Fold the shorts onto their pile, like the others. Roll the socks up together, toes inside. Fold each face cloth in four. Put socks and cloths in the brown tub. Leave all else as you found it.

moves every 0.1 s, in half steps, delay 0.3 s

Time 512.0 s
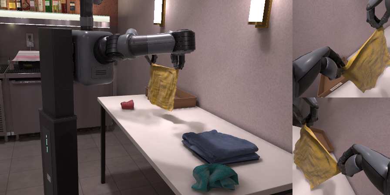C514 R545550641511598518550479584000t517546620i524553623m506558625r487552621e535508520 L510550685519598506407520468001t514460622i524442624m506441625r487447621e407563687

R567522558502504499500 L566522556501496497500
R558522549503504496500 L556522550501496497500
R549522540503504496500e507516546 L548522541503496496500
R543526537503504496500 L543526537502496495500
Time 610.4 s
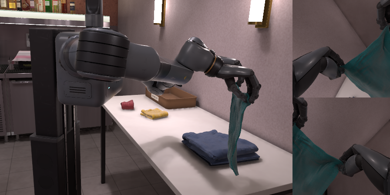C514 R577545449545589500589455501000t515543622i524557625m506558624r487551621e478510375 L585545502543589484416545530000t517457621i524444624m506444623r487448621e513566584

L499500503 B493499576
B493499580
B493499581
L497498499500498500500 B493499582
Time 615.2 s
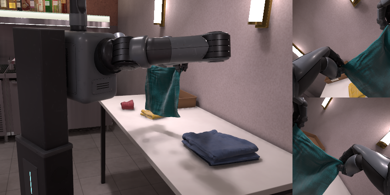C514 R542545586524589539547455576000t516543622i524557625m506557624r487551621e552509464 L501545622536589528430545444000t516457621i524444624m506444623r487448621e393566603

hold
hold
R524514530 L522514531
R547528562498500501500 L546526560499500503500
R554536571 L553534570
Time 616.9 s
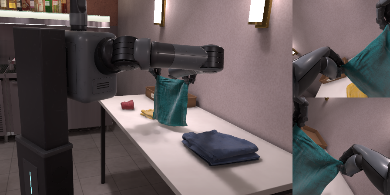C514 R557564607521592534547460579000t516543622i524557625m506557624r487551621e554521482 L517564642531592525429540442000t516457621i524444624m506444623r487448621e401566603

R484526481496500502500e501500493 L485524483499500503500e482510496
R480522479497500504500 L480524479497500504500e479508495
R479524477497500504500 L479524477497500504500e479508490
R479526477496500502500 L479524477497500504500e480510488
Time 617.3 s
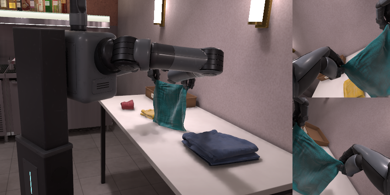C514 R556572604519593531548464580000t516543622i524557625m506557624r487551621e554523482 L515572640529593523428537442000t516457621i524444624m506444623r487448621e400569601

R479526477495500503500 L479524477496500504500e481510489
R478526475493500504500 L478526475496500504500e479510490
R476524474495500503500 L478526473496500504500
R475524472495500503500 L475526472496500506500
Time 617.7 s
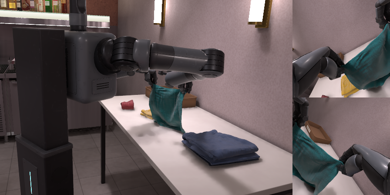C514 R552576600517594530548466581000t516543622i524557625m506557624r487551621e554524479 L511577636526594522427534441000t516457621i524444624m506444623r487448621e395570599

R476526470493500504500 L474526471496500506500
R474524471 L476526470496500504500
R474526471495500503500 L475526468496500504500
R473526469496500504500 L473524469
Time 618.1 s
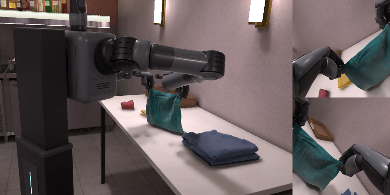C514 R546583594515596525549471582000t516543622i524557625m506557624r487551621e554526476 L505583629523596518426529440000t516457621i524444624m506444623r487448621e390573597

R471526470 L473524469499500503500
R472526467496500502500 L473526469497500504500
R472524467e498506487 L472526467497500504500
R470524468496500502500e499502489 L472526467497500504500
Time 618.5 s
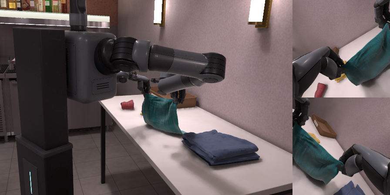C514 R541589587513597522550475583000t516543622i524557625m506557624r487551621e553527473 L500589623520597516425526439000t516457621i524444624m506444623r487448621e385575593

R470526468 L470526468
R472524467496500502500 L471524470499500503500
R472524467 L472524467497500504500
R473522469 L472522467e469500482
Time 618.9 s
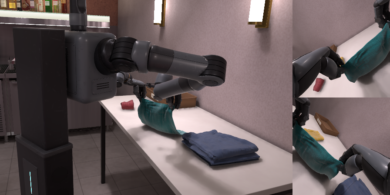C514 R534594580512597520550477583000t516543622i524557625m506557624r487551621e553529470 L494594615518597514424523439000t516457621i524444624m506444623r487448621e379577589

R472522467 L472522467500500500500e468500480
R472520467 L473520469e466502477
R471520470502500499500 L473520469e467502474
R471520470 L473518469502500499500e467500474
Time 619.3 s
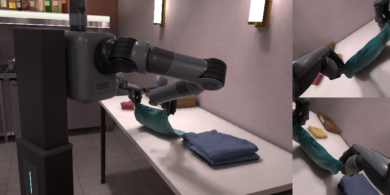C514 R528599573511598518550479584000t516543622i524557625m506557624r487551621e552532467 L487600608516598513424521438000t516457621i524444624m506444623r487448621e372578584

R473520469 L473520469
R473518469502500499500 L473520469502500499500
R473518469 L473518469501500497500
R473516469 L472516467
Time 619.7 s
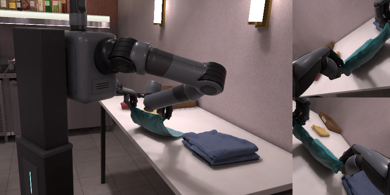C514 R523603567512597519550478584000t516543622i524557625m506557624r487551621e551535463 L482603602517598514424522439000t516457621i524444624m506444623r487448621e365578579

R474514471502500499500 L474514471
R484510481 L485508483
L496504496
R501500502 L500502500500500500500
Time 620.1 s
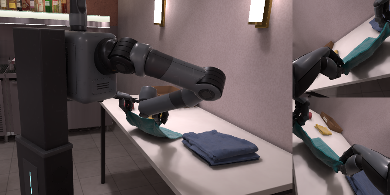C514 R516608559512597520550477583000t516543622i524557625m506557624r487551621e550539460 L475608594518597515425524439000t516457621i524444624m506444623r487448621e358578572

hold
hold
hold
hold
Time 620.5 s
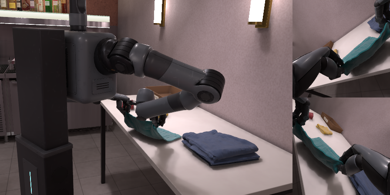C514 R514609557513597521550476583000t516543622i524557625m506557624r487551621e549540458 L473609592519597515425524439000t516457621i524444624m506444623r487448621e356577570

R500500500
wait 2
L500500500
R504500503498500501500 L504500504
R515496512489500505500e508482516 L518496518495502507500
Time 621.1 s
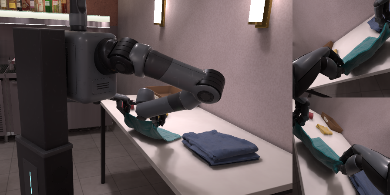C514 R514609557512597521550476583000t516543622i524557625m506557624r487551621e549540458 L473609592519597515425524439000t516457621i524444624m506444623r487448621e356577570

R530494523483502511500e513470525 L531494531488502515500
R535494529479504513500e513470529 L540494536485502519500
R535498529479504513500e511474530 L540496536485504519500
R534498528481502512500e509476531 L538496535487504518500
R531498527481502512500e508476534 L536498536487502518500
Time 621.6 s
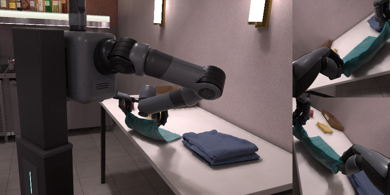C514 R517608559509599514551483584000t516543622i524557625m506557624r487551621e550537461 L477608595514599511423517439000t516457621i524444624m506444623r487448621e362579575

R533500530481504512500 L538500535487502518500
R536504531481504512500 L541502537487504518500
R536510531482502513500 L540510540487504518500
R536514531482502513500 L539516538487502518500
